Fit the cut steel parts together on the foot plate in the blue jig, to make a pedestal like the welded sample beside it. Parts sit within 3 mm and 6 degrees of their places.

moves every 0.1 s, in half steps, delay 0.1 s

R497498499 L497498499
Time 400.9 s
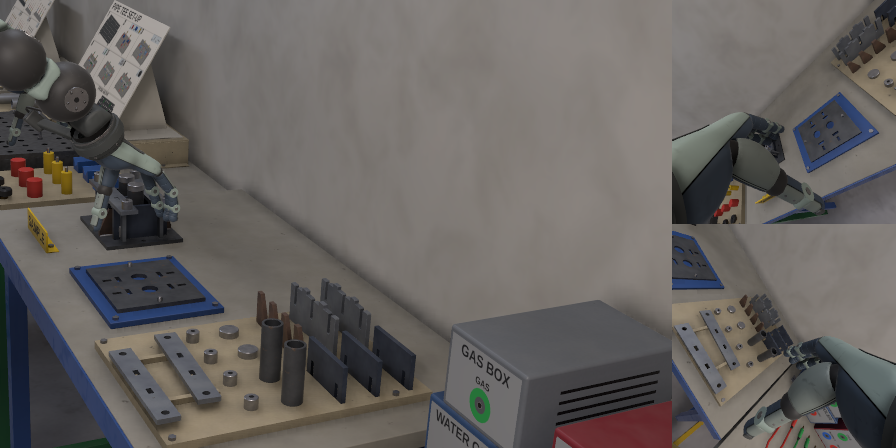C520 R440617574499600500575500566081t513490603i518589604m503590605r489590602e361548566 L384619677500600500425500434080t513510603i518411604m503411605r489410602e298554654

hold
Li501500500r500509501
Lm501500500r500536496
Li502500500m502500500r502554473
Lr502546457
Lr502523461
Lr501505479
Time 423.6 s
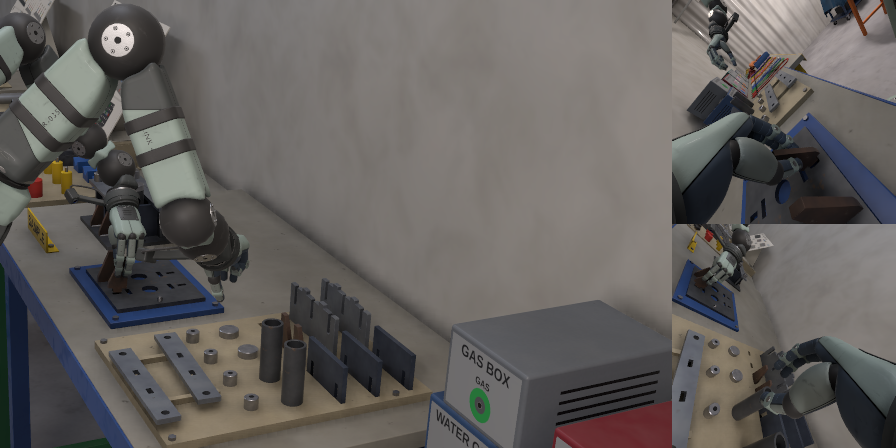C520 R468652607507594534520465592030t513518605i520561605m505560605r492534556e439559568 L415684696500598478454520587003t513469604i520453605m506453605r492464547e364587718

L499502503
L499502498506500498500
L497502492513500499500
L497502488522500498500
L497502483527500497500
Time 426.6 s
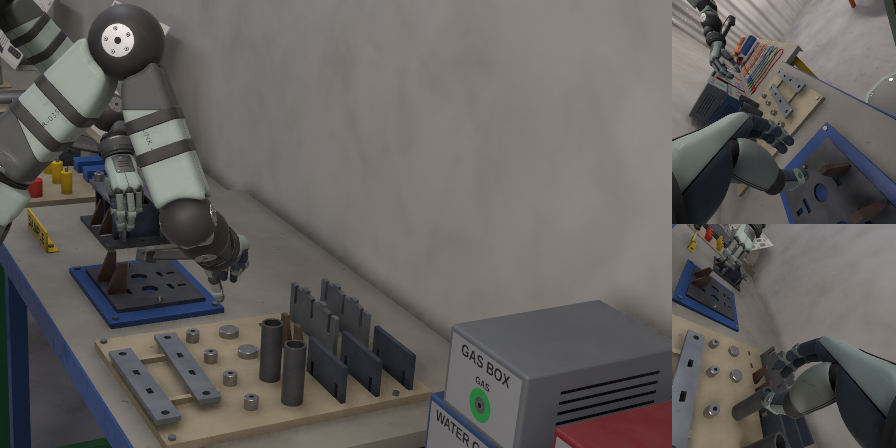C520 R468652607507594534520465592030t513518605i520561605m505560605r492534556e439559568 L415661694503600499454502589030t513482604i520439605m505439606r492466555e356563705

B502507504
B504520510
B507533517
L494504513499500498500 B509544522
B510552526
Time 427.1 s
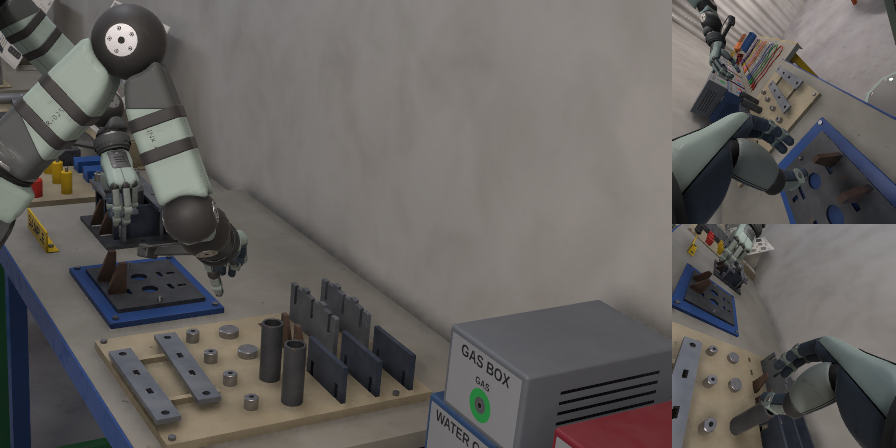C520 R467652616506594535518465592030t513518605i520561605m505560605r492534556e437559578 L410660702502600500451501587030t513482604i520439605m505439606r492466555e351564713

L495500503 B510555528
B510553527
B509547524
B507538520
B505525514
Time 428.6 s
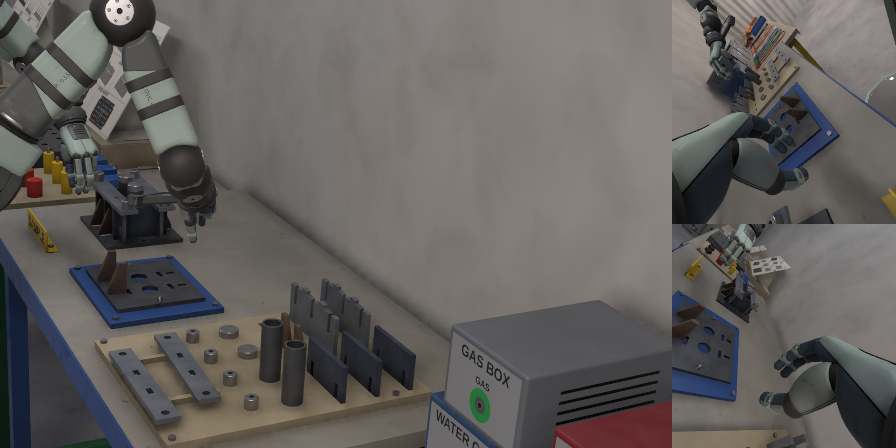C520 R451652666502594534506465594030t513518605i520561605m505560605r492534556e428559622 L385661744503600499441502581030t513482604i520439605m505439606r492466555e325563745

R528508487493520504500 L536480515491494494500t500505500i500495500m500495500
R543514485490532506500 L556472526486490490500t500508500i500492500m500492500
R555516482488540507500i500499500 L573464534483486485500t500509500i500491500m500491500
R566520477485548510500 L587460540479484482500i500494500
R573522473483554511500 L592464541477484482500
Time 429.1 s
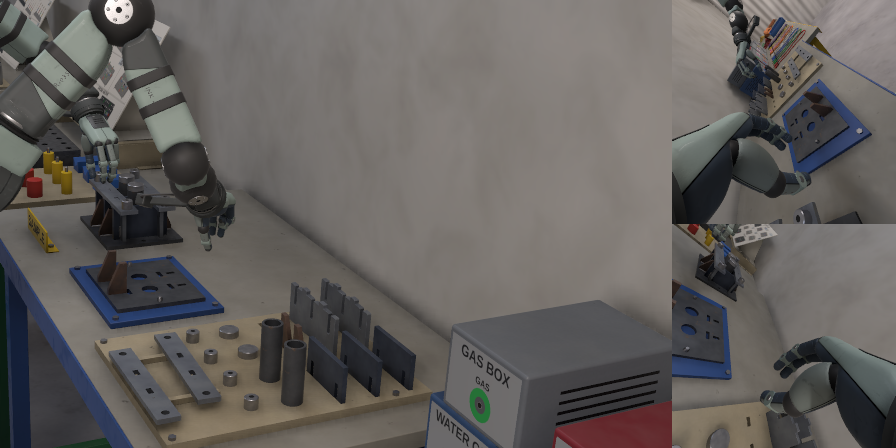C520 R460655662504596527528472592027t513520605i520560605m505559605r492534556e427559625 L397655748511599491436514575043t513488604i520432605m505432606r492466555e325569750

R576526474483556511500 L584488539480484484500
R576528474483558511500 L567516531484486486500
R576534474483558511500 L540532515
R573542473485554510500 L515534505497498495500
R561554476486546509500 L501518497
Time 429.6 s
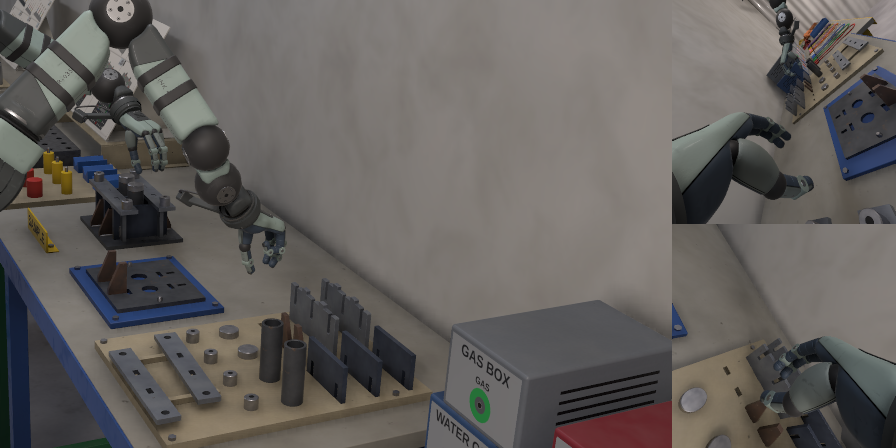C520 R481663655503600509573491568027t513520605i520559605m505559605r492534556e424563637 L417654758525594477430534563049t513492604i520430605m505429606r492466555e332586759

R545560481490534506500 L497504495
R525552487495520503500
R510538494498508501500
R501520497
hold
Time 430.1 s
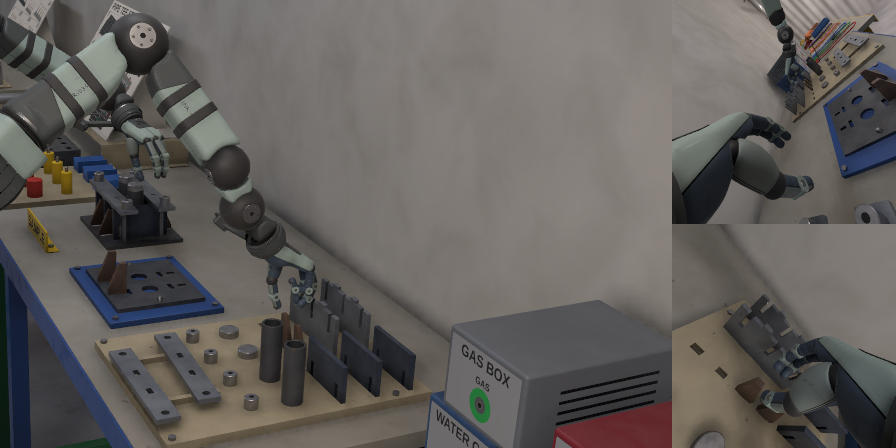C520 R491676651499600501588500547027t513520605i520559605m505559605r492534555e429573644 L417657758526594477431535563049t513492604i520430605m505429606r492466555e333588759

R496500498
hold
hold
hold
R501500497
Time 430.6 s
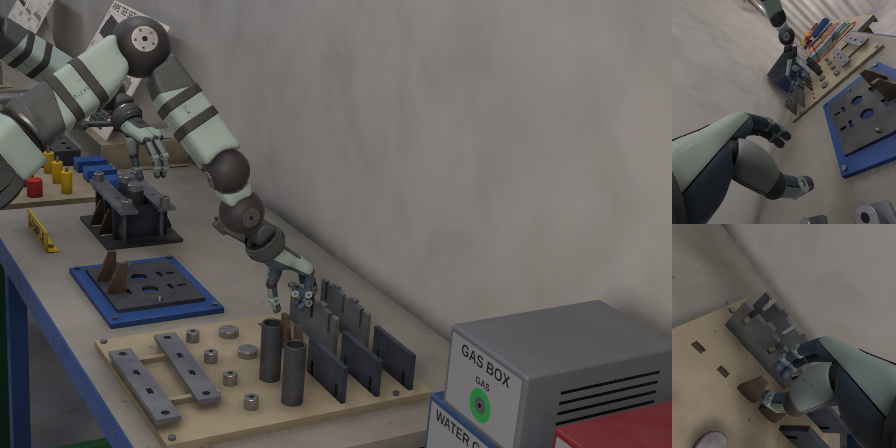C520 R491678651500600501588500547027t513520605i520559605m505559605r492534555e430574644 L417657758526594477431535563049t513492604i520430605m505429606r492466555e333588759

R501500494
hold
hold
R499498498
hold
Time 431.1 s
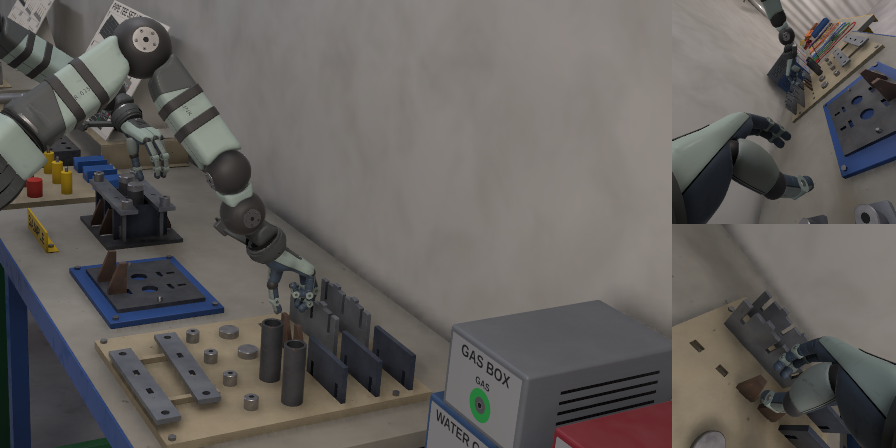C520 R492678651500600501588500547027t513520605i520559605m505559605r492534555e430574644 L417657757526594477431535563049t513492604i520430605m505429606r492466555e333588759

R497506499t500504500i500497500m500496500
R497520499t500505500i500495500m500495500
R497532499t500505500m500495500
R497540499t500505500i500495500m500495500
R499540498t500505500i500495500m500495500e514536515
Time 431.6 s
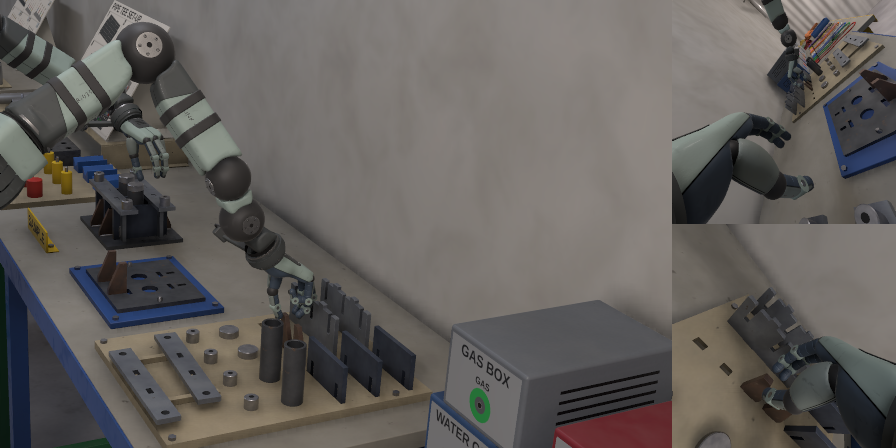C520 R491682651500600501588500547019t513524605i520555605m505555605r492534555e432577644 L417657758526594477431535563049t513492604i520430605m505429606r492466555e333588759

R499530498t500505500i500495500m500494500e510530512
R497518499t500505500i500495500m500494500e506518506
Rt500505500i500495500m500494500e504508502
R498500497i500495500m500494500
Rt500500499i500494500m500500499
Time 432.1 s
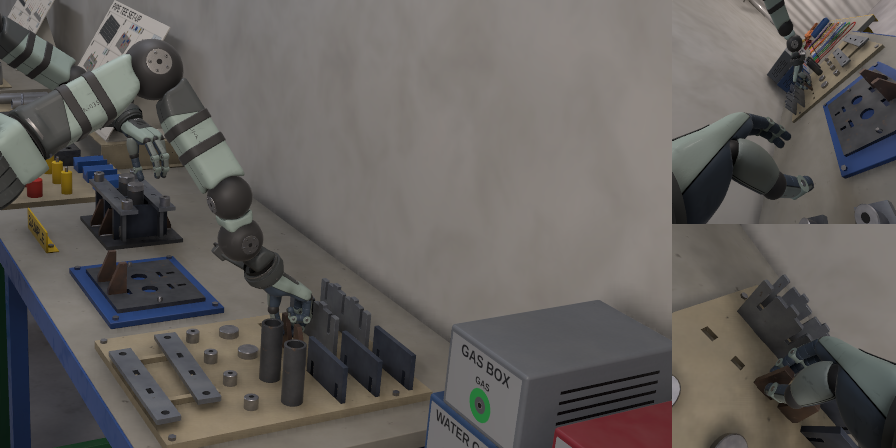C520 R491689651500600501588500547006t513529605i520548606m505548606r492534555e434582646 L417657758526594477431535563049t513492604i520430605m505429606r492466555e333588759

Rt500506498i500498499m500497498
Rt501512496i499496498m500495497r500500498
Rt501518494i498495497m500492497
Ri498494497r500500497
R499488498m499492496
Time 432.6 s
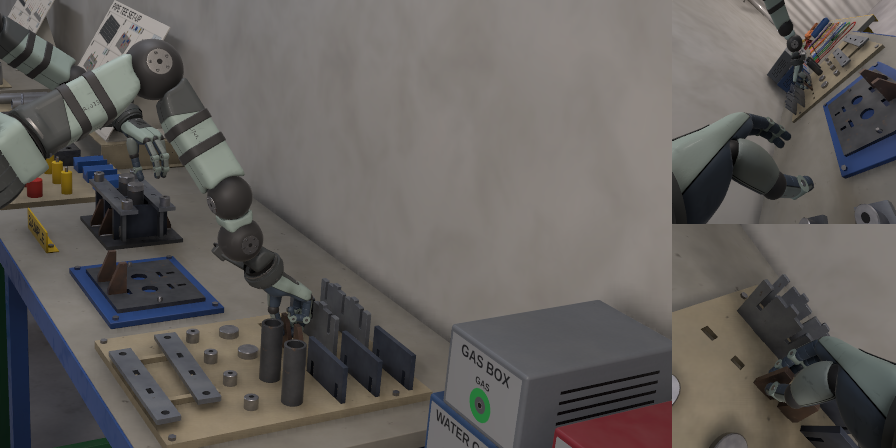C520 R491689651500600501588500547004t513530605i520547606m506547606r492534555e434582646 L417657758526594477431535563049t513492604i520430605m505429606r492466555e333588759

R497466499i499493497r500500498
R486448511502488499500r500500498
R466438533503470501500r500500498
R448444552506454501500
R436460567508444502500t502515494r500500498
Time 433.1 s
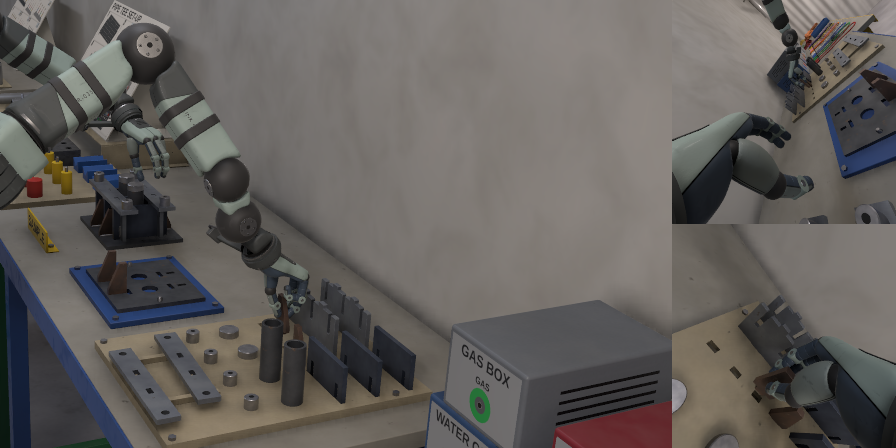C520 R488680655499600502583500556003t513531605i520547605m506546606r492534551e430575645 L417657757526594477431535563049t513492604i520430605m505429606r492466555e333588759

R430476573509438504500
R431486574509436504500
R432492576509436504500r500501498 L501500497
R429494575509436504500
R428496574509436504500
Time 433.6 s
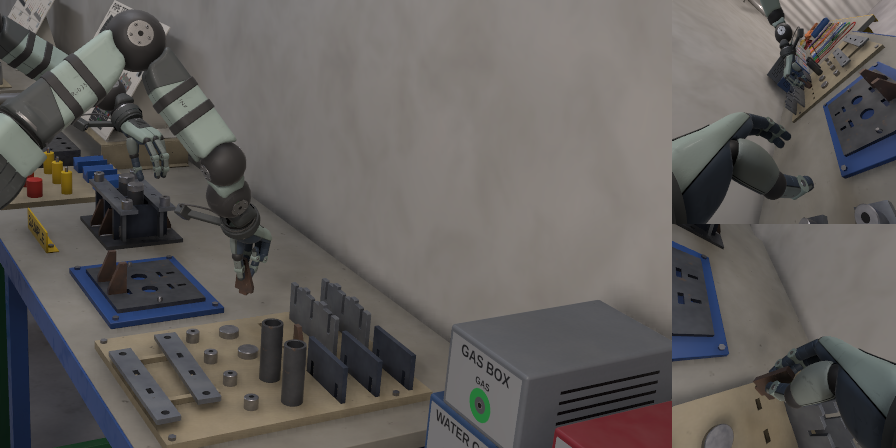C520 R470673675494600508540495591003t513531604i520547605m506546606r492534549e428572645 L417657758526594477431535563049t513492604i520430605m505429606r492466555e333588759

R429496575509438504500
R431502574509438504500r500501499
R431508574511436503500
R435520569509442504500
R443534560508450505500
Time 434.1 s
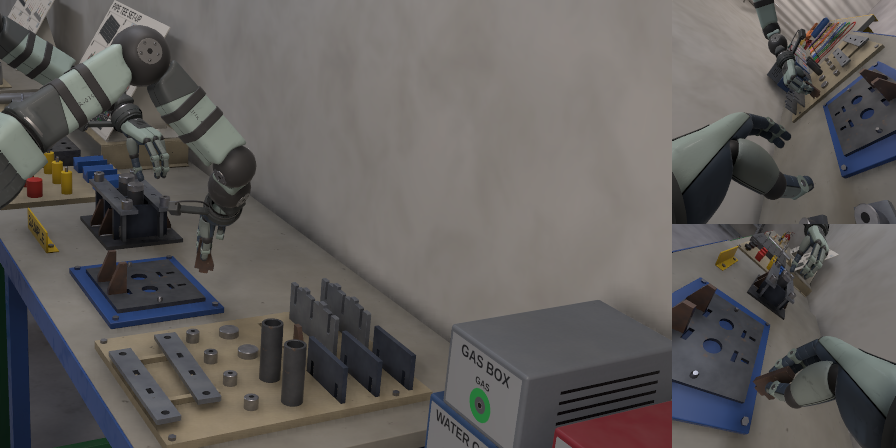C520 R451674696486598510482487597003t513531604i520547605m506546606r492535547e429579650 L417657758526594477431535563049t513492604i520430605m505429606r492466555e333588759

R460540542507464503500
R479540520506482501500
R490530504503494501500
hold
hold
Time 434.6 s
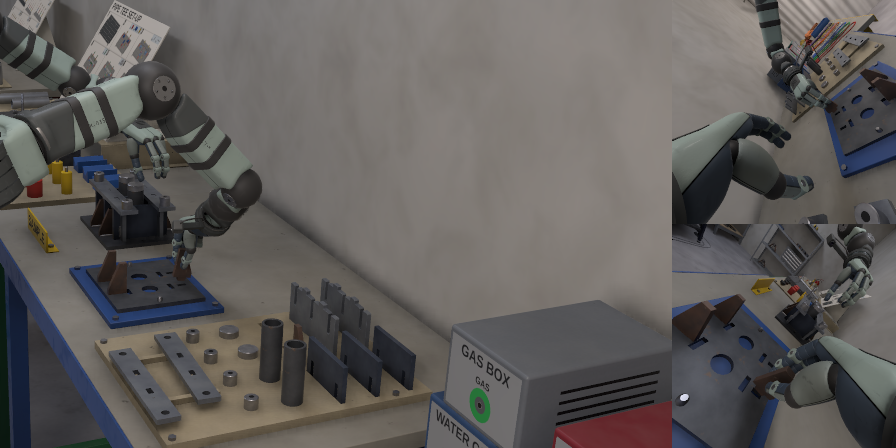C520 R441684706481598510456482588003t513531604i520547605m506546606r492536547e432593655 L417657758526594477431535563049t513492604i520430605m505429606r492466555e333588759

R501498497
hold
hold
R499500498503498498500
R499502498507496496500
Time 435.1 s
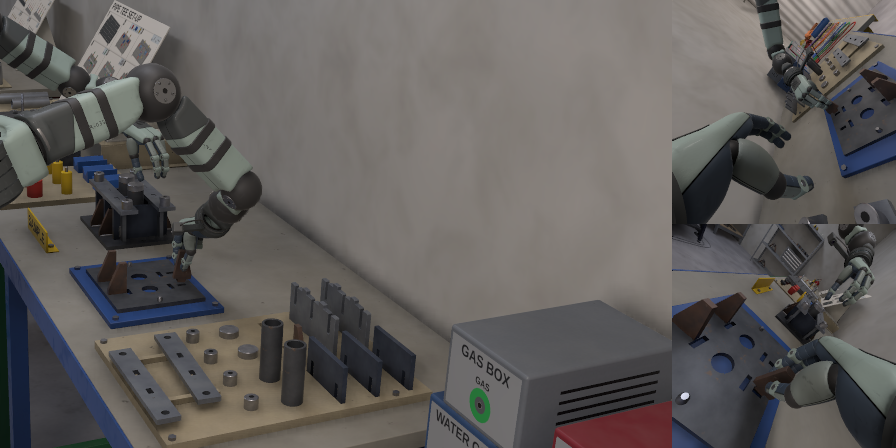C520 R442684706481598510456482588003t513531604i520547605m506546606r492536547e432593655 L417657758526594477431535563049t513492604i520430605m505429606r492466555e333588759

R498504497
R498502497502500499500
hold
hold
R501500497
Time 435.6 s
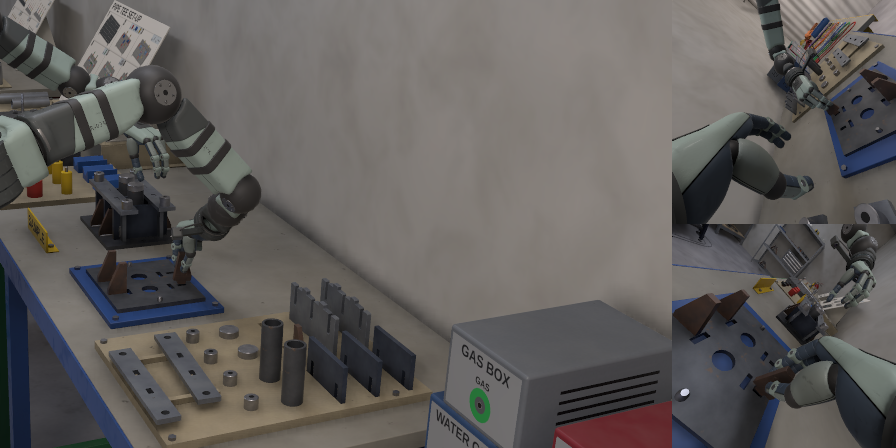C520 R441685706483598513454480587003t513531604i520547605m506546606r492536547e432594655 L417657758526594477431535563049t513492604i520430605m505429606r492466555e333588759

R501502497503500501500
R502502496
R502500496502500499500
R500502496497500495500
R494504499493500488500
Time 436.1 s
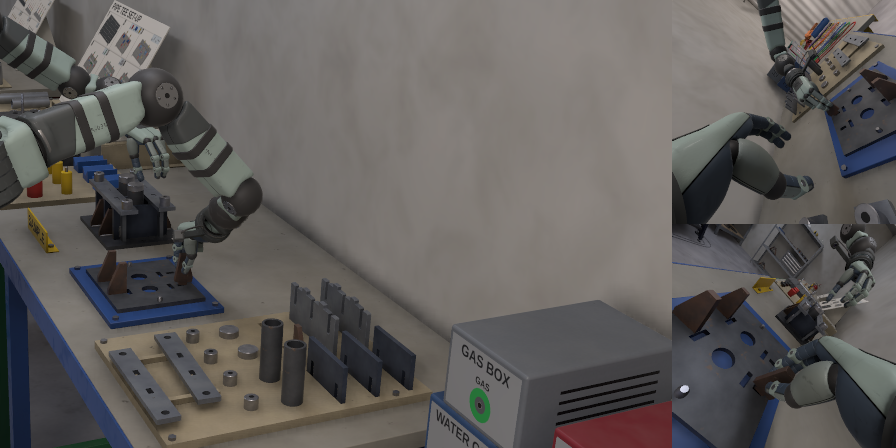C520 R442686706482597514454479586003t513531604i520547605m506546606r492536547e433595655 L417657758526594477431535563049t513492604i520430605m505429606r492466555e333588759

R489506502490500480500e468476520
R486506504490500476500e465470520
R489504502490500480500e471476514
R494502499493500485500e482486509
hold
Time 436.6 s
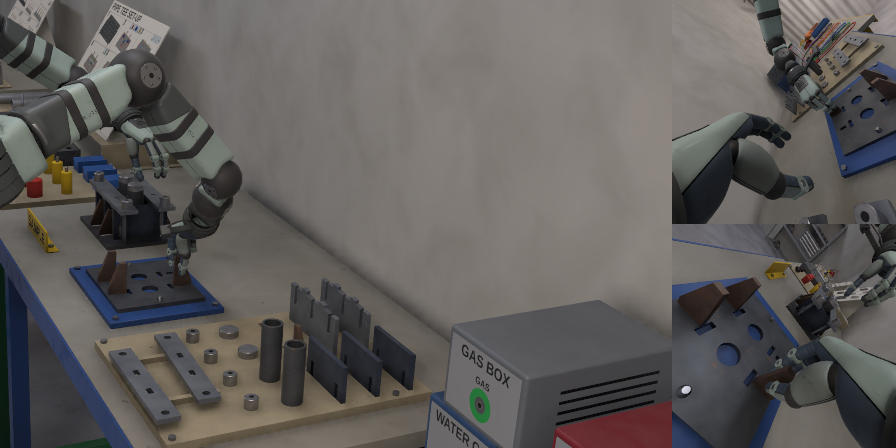C520 R440687707498600506452494587003t513531604i520547605m506546606r492536547e425588659 L417657758526594477431535563049t513492604i520430605m505429606r492466555e333588759

R500500496499500498500
hold
hold
Rt500511496i499494498m499494497
R499498498t500504499i500498499m500498499e509500492
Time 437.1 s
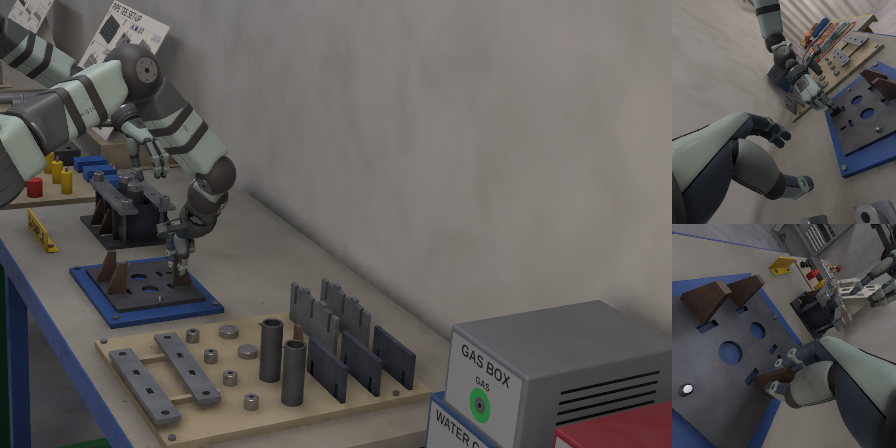C520 R440687707502600504452497588003t513531604i520547605m506546606r492536547e424587660 L417657758526594477431535563049t513492604i520430605m505429606r492466555e333588759

Rt500499500i500501500m500501500e514500489
hold
Rt500499500i500501500m500501500e509500492
R499494498i500501500m500501500
R498478497t500497500i500503500m500503500e508484483
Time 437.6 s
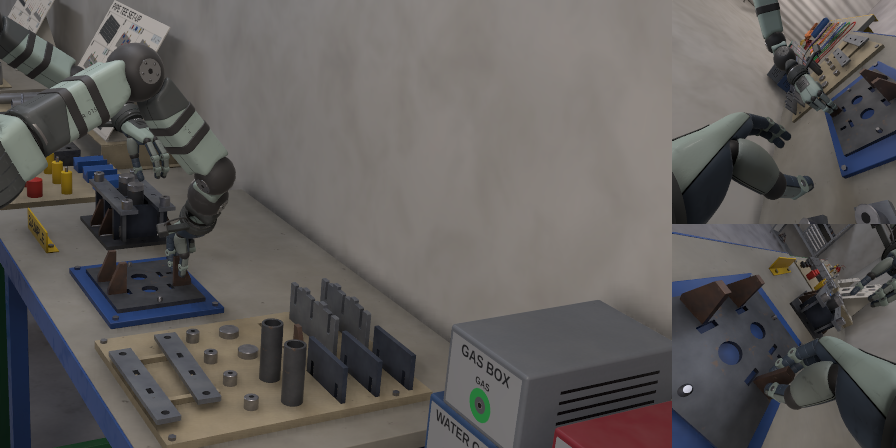C520 R440687707501600504452497588007t513529605i520548605m506548606r492536547e426586658 L417657758526594477431535563049t513492604i520430605m505429606r492466555e333588759

R500458496500502500500t500494500i500506500m500507500r500499502
R506436487500506500500t500491500i500509500m500510500r500499504
R516422476500514500500i500508500r500499504
R539430449500532500500r500499505
R561448424499550503500i499502500r500499505
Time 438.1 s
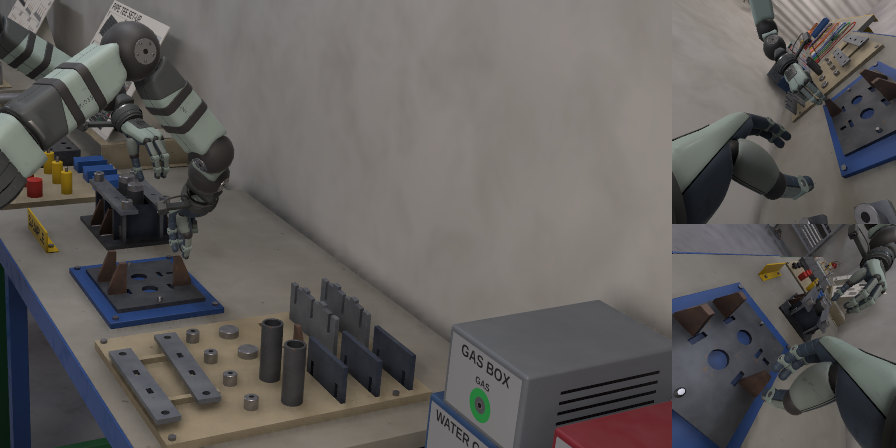C520 R441677706502600504455497589021t513522605i521555605m506556606r492535549e424575652 L417657758526594477431535563049t513492604i520430605m505429606r492466555e333588759

R574468411499558503500m500501499
R577482409501560502500
R577492409501562502500r500500501
R576494407498562501500
R575496408498562501500
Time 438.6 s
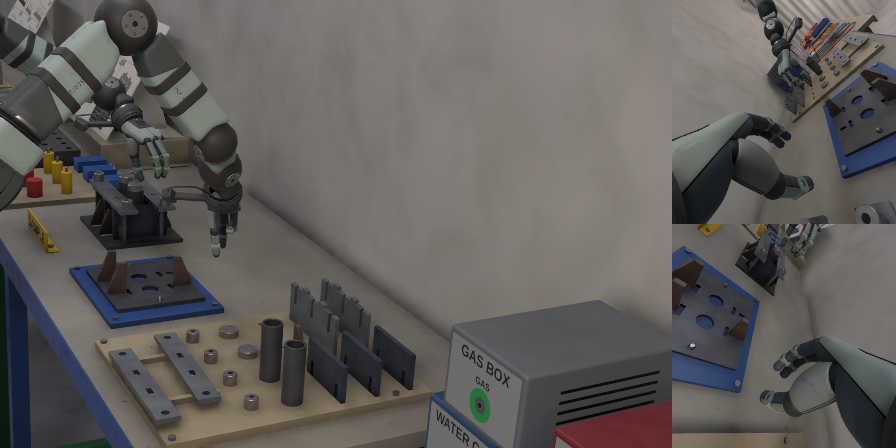C520 R459667685502600503502497600027t513519605i520559605m506559605r492534555e426564637 L417657757526594477431535563049t513492604i520430605m505429606r492466555e333588759

R575496408498562501500
R576498407498562501500
R577500409500562500500
R576506410501560502500
R572516412498558501500
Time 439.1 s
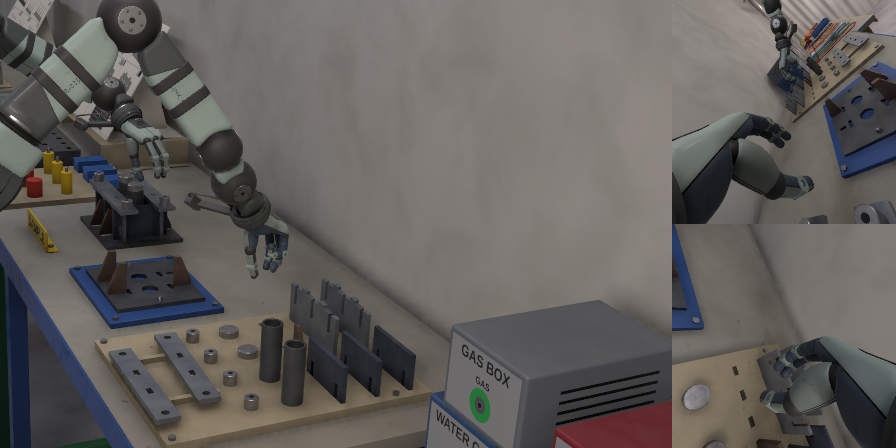C520 R482666658501600501562499578027t513519605i520559605m506559605r492534555e429562628 L417657757526594477431535563049t513492604i520430605m505429606r492466555e333588759

R562530426498550501500
R548540444500540500500
R526542467500524500500
R509536485
R501520494499502498500
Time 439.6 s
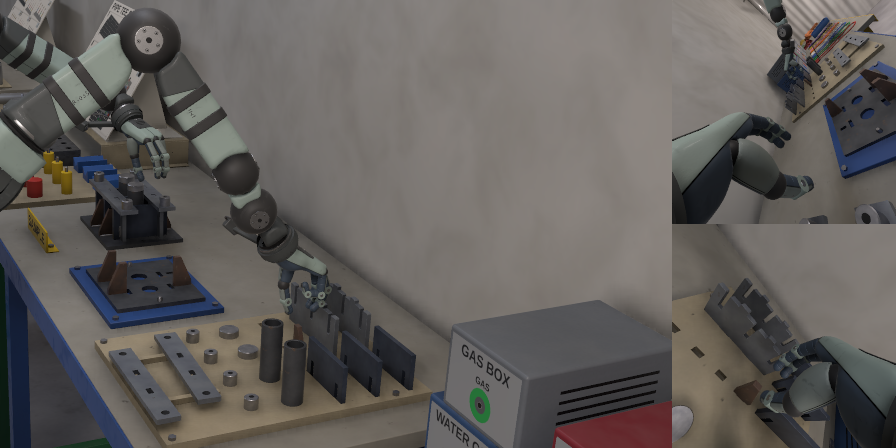C520 R497675641500600501588500547027t513519605i520559605m506559605r492534555e436568625 L417657757526594477431535563049t513492604i520430605m505429606r492466555e333588759

R499506498
R497500499500500500500
hold
R497500499t500503500i500498500m500499500
R497512499t500506500i500495500m500496500
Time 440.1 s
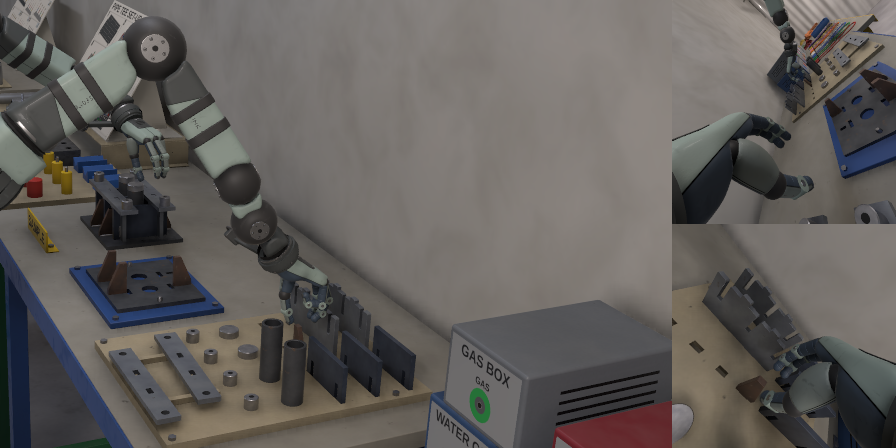C520 R497678640500600500589500546027t513519605i520559605m506559605r492534555e438571625 L417657757526594477431535563049t513492604i520430605m505429606r492466555e333588759

R497528499
R499538498t499505500i500495500m500496500
R499542498t499505500i500495500m500496500
R499536498t500505500i500495500m500496500
R497524499t500505500i500495500m500496500
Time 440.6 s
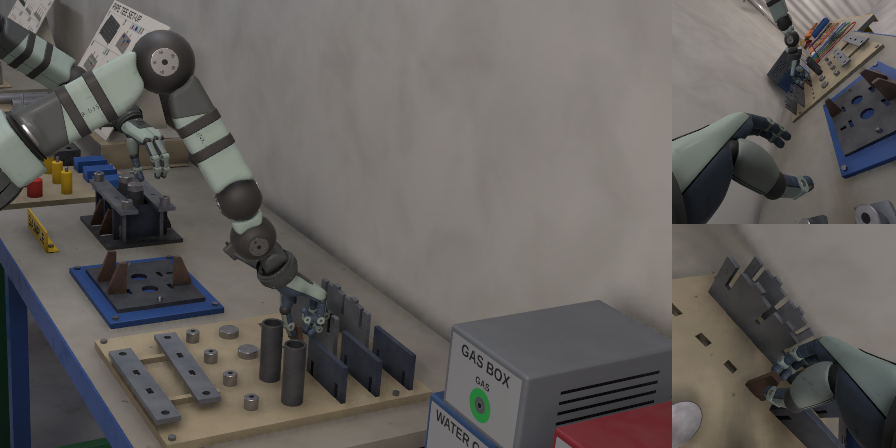C520 R497685640500600500589500546015t513526605i520553605m506554605r492534555e441576626 L417657758526594477431535563049t513492604i520430605m505429606r492466555e333588759

R497512499t500505500i500495500m500495500
Rt500505500i500495500m500496500
Rt500500499i500499499m500495500
Rt500500499i500500499m500495500
Rt500505499i500497499m499500500 L499498498
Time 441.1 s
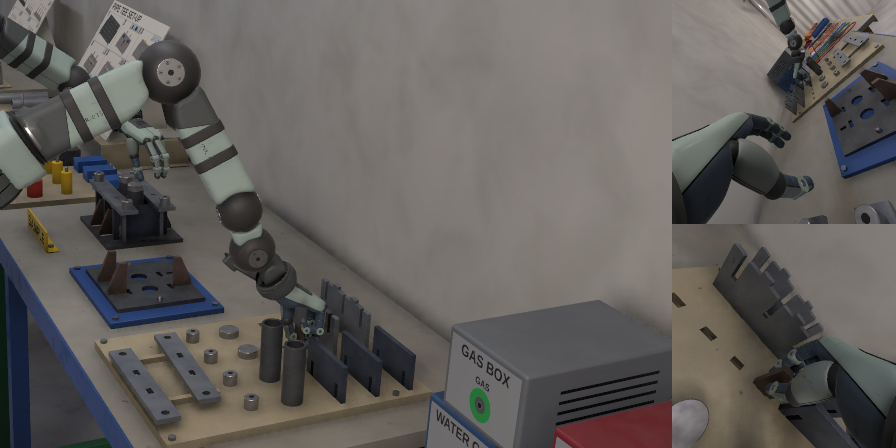C520 R497689640500600500589500546006t512530605i520548606m506549605r492534555e443579626 L417657757526594477431535563049t513492604i520430605m505429606r492466555e333588759

Rt501511497i499495499m499499499
Rt501517495i499492498m499497498r500500498
R499494498t502518494i498491497m500494497
R497478499t502516494m500493496r500500497
R495456503500498500500i498490496
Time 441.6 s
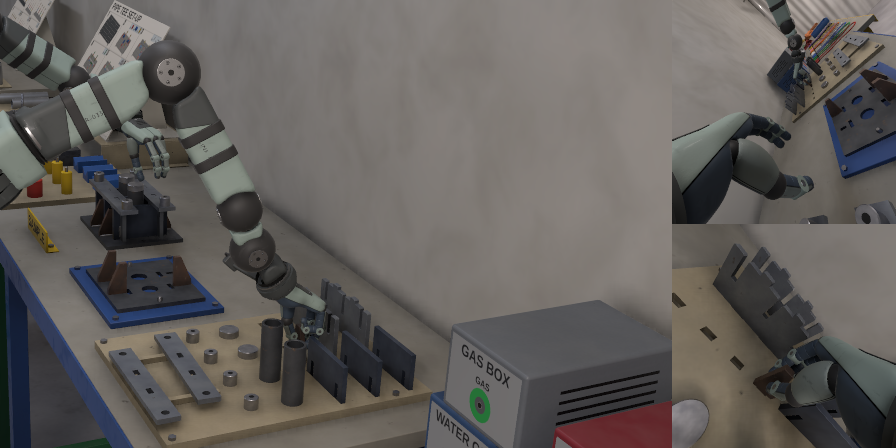C520 R497689640500600500589500546004t512532605i520547606m505548605r492534554e443579626 L417657757526594477431535563049t513492604i520430605m505429606r492466555e333588759

R479440523503486501500r500500498
R459434544504472500500r500500498e465456508
R443446567506460501500
R432460583507452503500r500500498
R427474591507448503500
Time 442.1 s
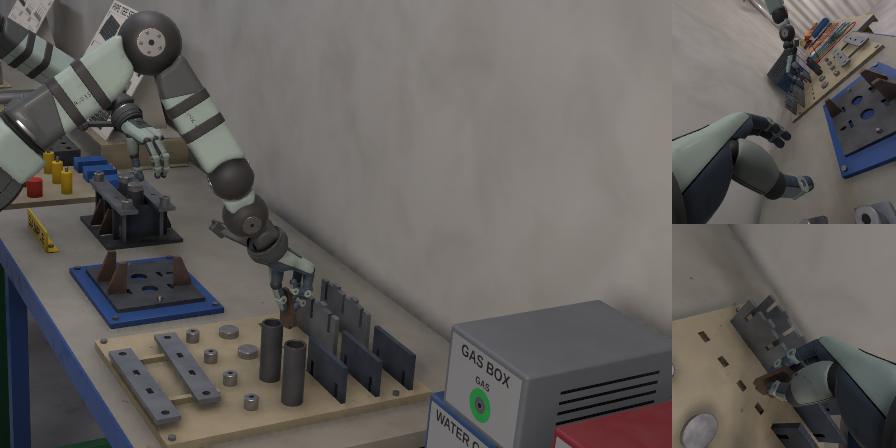C520 R491676647500600502581499558003t512532605i521546605m506548605r492534551e435568627 L417657757526594477431535563049t513492604i520430605m505429606r492466555e333588759

R425482592508446502500t503516494r500501498
R425484592508446502500
R424486590508446502500
R425486592507446503500i497491497r500501499
R425486592508446505500
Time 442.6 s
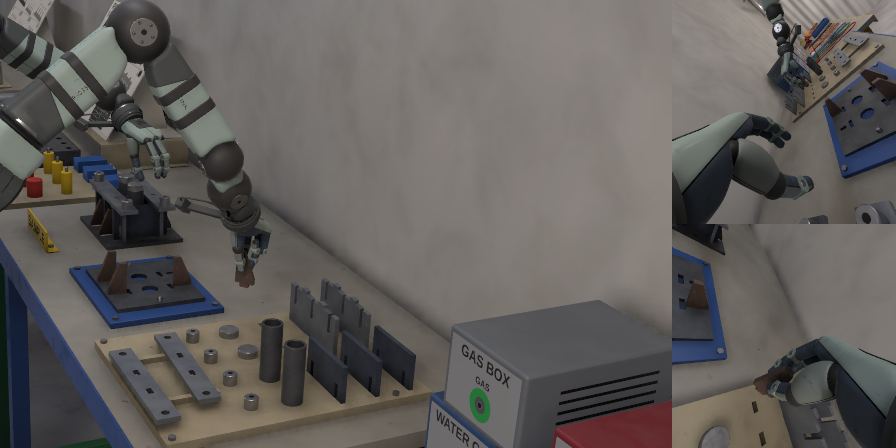C520 R469670675494600508539495592003t512532605i521546605m506548605r492535548e431566633 L417657758526594477431535563049t513492604i520430605m505429606r492466555e333588759

R425488592509446504500
R425488592508448502500
R425490592508448502500r500501499
R425496592509446504500
R427512591509448504500
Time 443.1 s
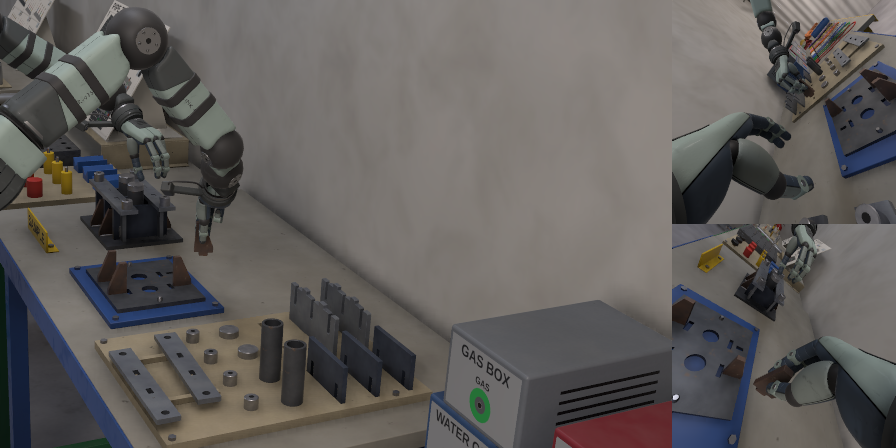C520 R449667702487599511490488599003t512532605i521546606m506548605r492536548e429571643 L417657758526594477431535563049t513492604i520430605m505429606r492466555e333588759

R433530582508452502500
R454552555506468501500
R477568527503484501500
R492562505
R498544497t504516494m499494497
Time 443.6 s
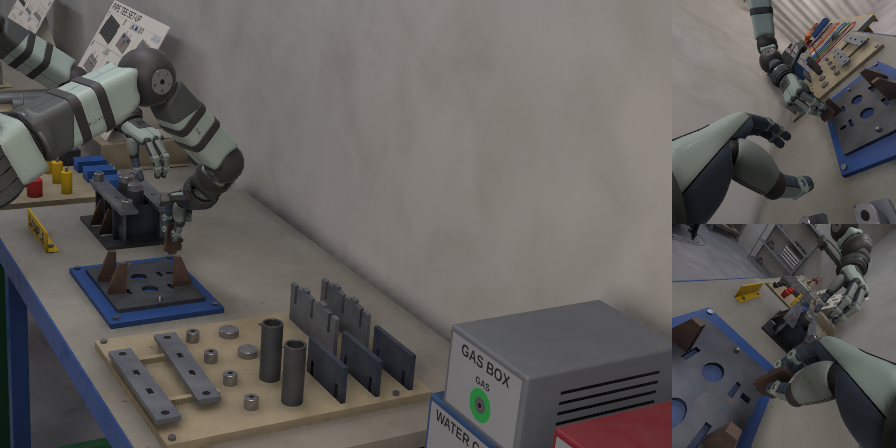C520 R435678720481598510456483588003t512532605i521546606m506548605r492536547e431589654 L417657758526594477431535563049t513492604i520430605m505429606r492466555e333588759

R500520496i497490495
hold
hold
hold
hold
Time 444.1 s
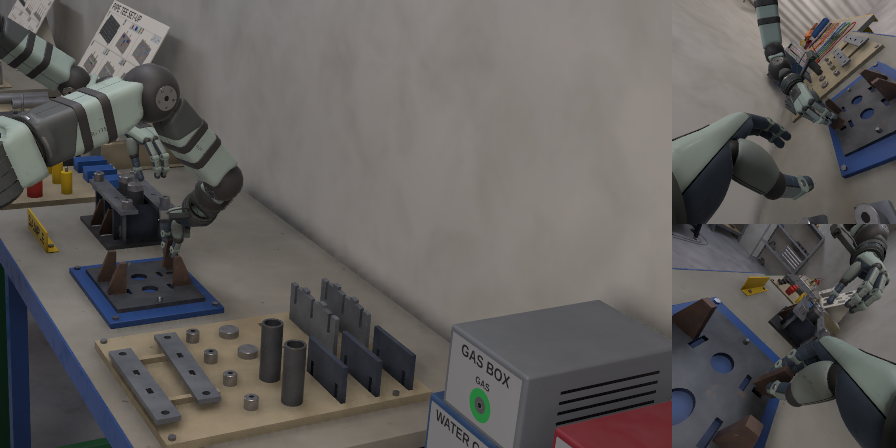C520 R434684720482598510456483588003t512532605i520546605m505548605r492536547e432593655 L417657758526594477431535563049t513492604i520430605m505429606r492466555e333588759

hold
R500498496
R500498496
hold
hold
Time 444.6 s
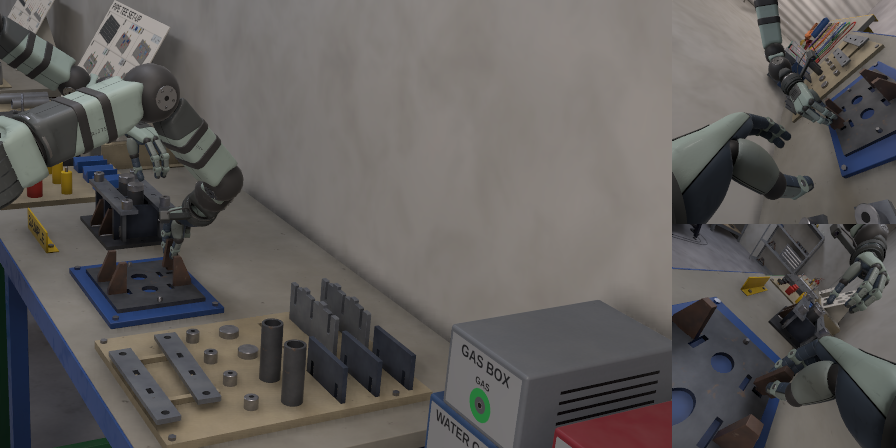C520 R434684720482598510456483588003t512532605i520546605m505548605r492536547e432593655 L417657758526594477431535563049t513492604i520430605m505429606r492466555e333588759

R500500496500508504500
R500502496501516509500
hold
R498500497
hold
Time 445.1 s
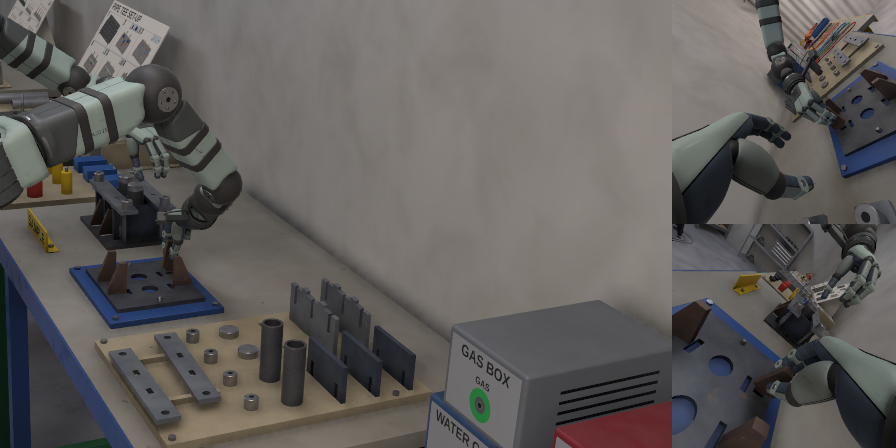C520 R434684720478597512463481591003t512532605i520546605m505548605r492536547e433593654 L417657758526594477431535563049t513492604i520430605m505429606r492466555e333588759

hold
hold
R501502497498502501500
R502504499
R503504498500502500500
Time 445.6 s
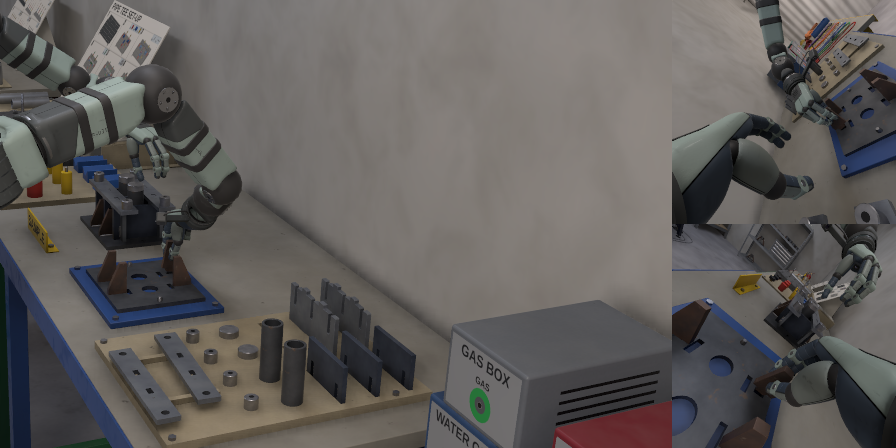C520 R434685720478597511464481591003t512532605i520546605m505548605r492536547e433594654 L417657758526594477431535563049t513492604i520430605m505429606r492466555e333588759

R504502495
R500502496497500495500
R494502499494500490500
R488502503490500480500
R486504504488500474500
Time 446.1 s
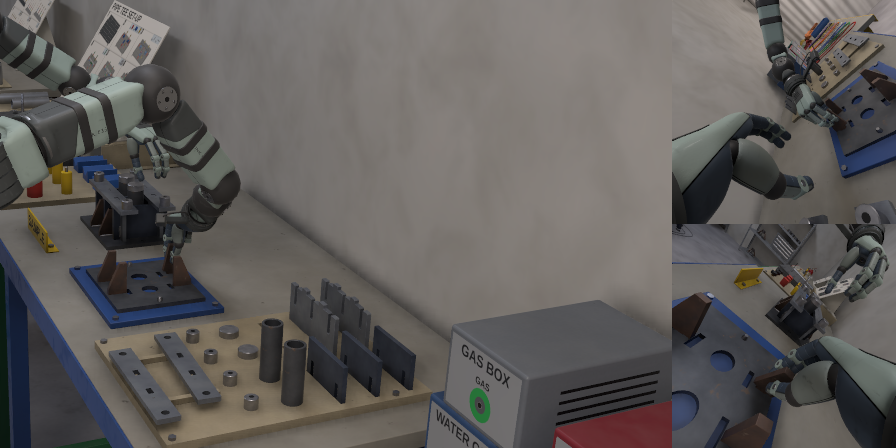C520 R435686720482598509464485592003t512531605i520546605m505548605r492536547e431593656 L417657758526594477431535563049t513492604i520430605m505429606r492466555e333588759

R489504502490500480500e470482519
R494504499494500487500e488494507
Rt503515495i498489496m500494498
R500500496499500498500
hold
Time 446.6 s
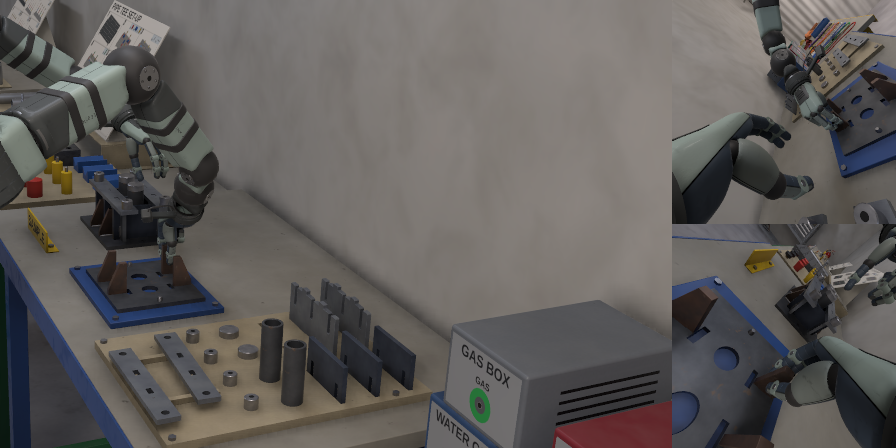C520 R433687721497600502462497593003t512532605i520546605m505548605r492536547e424588660 L417657758526594477431535563049t513492604i520430605m505429606r492466555e333588759

hold
Rt502512496i498492497m500496498
R498500497t501504499i499497499m500499499e510504494
Rt500499500i500501500m500501500e514504491
hold
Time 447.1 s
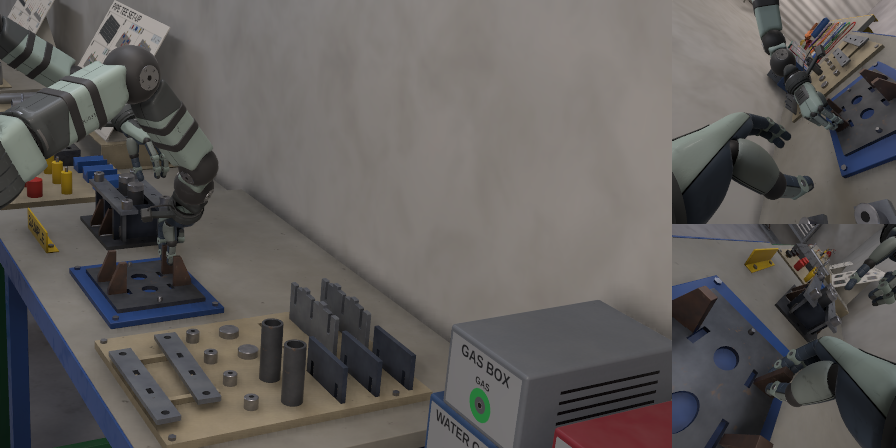C520 R433687721497600501462498593004t512531605i521546605m505548605r492536547e424588659 L417657758526594477431535563049t513492604i520430605m505429606r492466555e333588759

R498498497i500501500m500501500
R499494498t500499500i500501500m500501500
R499480498t500497500i500503500m500503500
R499462498t501493499i500507499m500506500r500499502
R500444496t501492499i500510500m500509500r500499504
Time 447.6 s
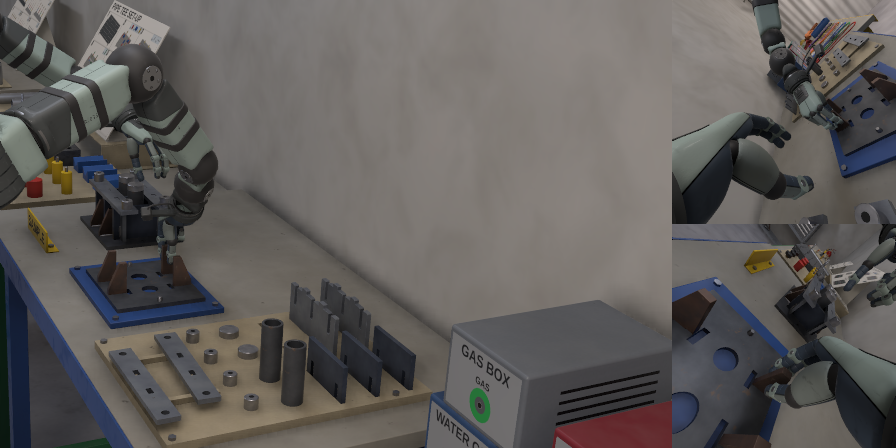C520 R433686721497600501462498593008t512528605i521548606m505550605r492536547e425586659 L417657758526594477431535563049t513492604i520430605m505429606r492466555e333588759

R500436496t501491499i499511500m500511500r500499504
R500440496t500494500m500507500r500499505
R498454497m500503500r500499504
R499474498r500499504
hold
